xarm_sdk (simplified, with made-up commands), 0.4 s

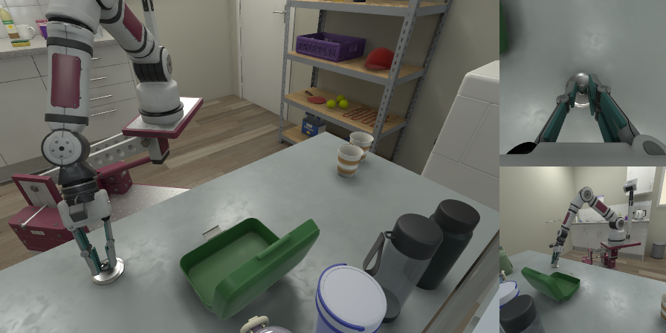R 438 -622 775, 26 -40 -88, -83 -56 0, 20. Camera 801 -930 1264, -12 81 -57, 99 14 -1
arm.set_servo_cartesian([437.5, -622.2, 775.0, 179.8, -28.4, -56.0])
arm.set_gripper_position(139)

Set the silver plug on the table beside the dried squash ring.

arm.set_servo_cartesian([437.9, -622.0, 777.0, 179.8, -28.3, -56.0])
arm.set_gripper_position(219)
